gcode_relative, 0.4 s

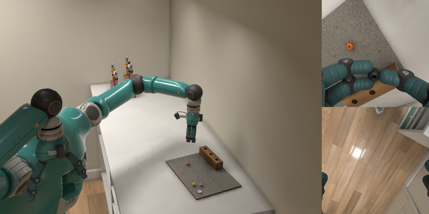R 278 -284 1166, -1 0 -100, 47 88 0, 126, tips 0 -75 146, 12 74 147, -12 74 147. L 473 474 911, 0 -1 -100, -10 100 -1, 5, tips 0 13 129, 12 -11 130, -12 -9 130. Base. Camera 779 -966 1772, -27 86 -43, 95 30 0

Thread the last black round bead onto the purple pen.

T2 G91 G1 X-62.9 Y59.1 Z14.7 A0.0 B0.0 C-1.8 S0.0
